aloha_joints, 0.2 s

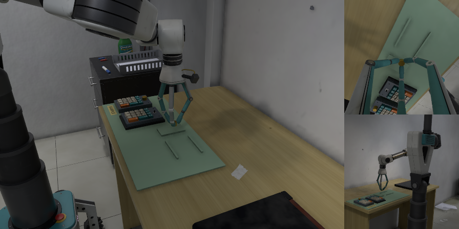R joints 80 46 -105 110 74 -72 -112, 528 -193 64, 0 -1 -100, -100 0 0, 15, tips 0 -14 199, 12 7 199, -13 7 199. Torso joints 401. Base. Camera 222 -960 528, 32 82 -47, 93 -37 -2
[1.395, 0.808, -1.832, 1.925, 1.285, -1.256, -1.963, 0.09, 0.000, -0.014, 0.199, 0.012, 0.007, 0.199, -0.013, 0.007, 0.199, 0.401, 0.000, 0.000, 0.000]

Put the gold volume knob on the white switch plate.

[1.384, 0.669, -1.823, 1.926, 1.276, -1.277, -1.825, 0.00, 0.000, -0.008, 0.197, 0.002, 0.001, 0.195, -0.003, 0.002, 0.196, 0.401, 0.000, 0.000, 0.000]
